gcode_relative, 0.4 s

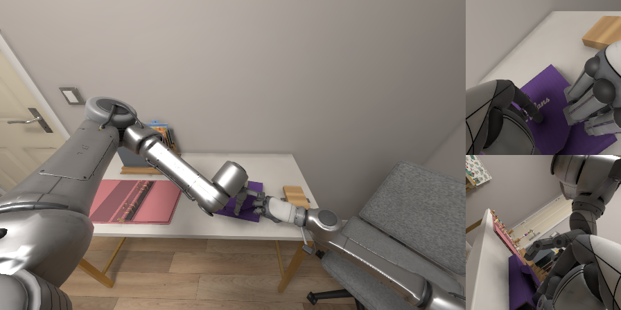R 511 23 35, 34 64 -69, -8 75 66, 0, tips 23 48 87, 19 47 133, 7 47 80, -10 43 71. L 519 82 52, -10 1 -100, -99 2 10, 49, tips 12 -7 132, 16 -97 135, 7 -47 80, -11 -43 71. Base. Camera 139 21 556, 79 19 -58, 24 -97 0

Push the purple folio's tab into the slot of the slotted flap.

T2 G91 G1 X38.0 Y4.1 Z3.8 A-0.2 B3.9 C-2.3 S51.5
T2 M100 (thumb) -0.1 0.2 1.4
T2 M100 (index) 0.0 1.6 -0.2
